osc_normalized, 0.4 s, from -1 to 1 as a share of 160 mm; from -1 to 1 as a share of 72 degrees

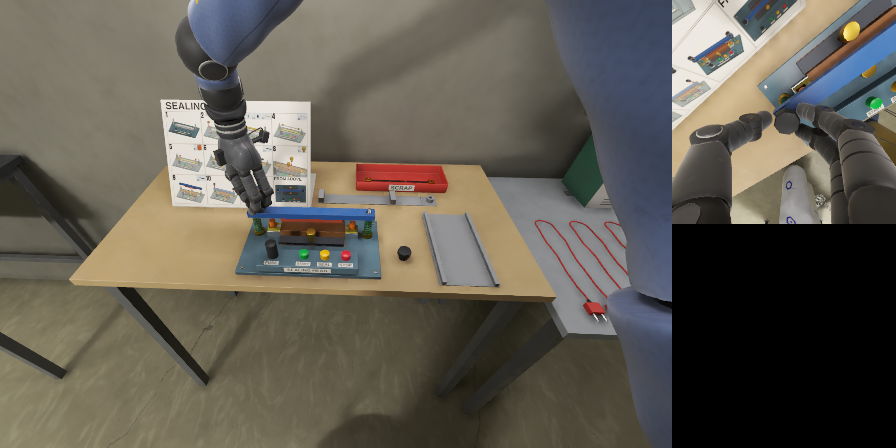R 710 163 121, 0 0 -100, -74 -68 0, 30, tips 0 -27 176, 15 25 178, -15 26 178. Base. Head -4 43. Camera 139 -8 573, 72 -5 -69, -7 -100 0

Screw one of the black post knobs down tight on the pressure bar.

[-0.020, 0.007, -0.001, 0.007, 0.003, 0.609, 0.64, 0.000, 0.000, 0.000, 0.000, 0.000, 0.000, 0.000, 0.000, 0.000, 0.000, 0.000, 0.000, 0.000, 0.000]
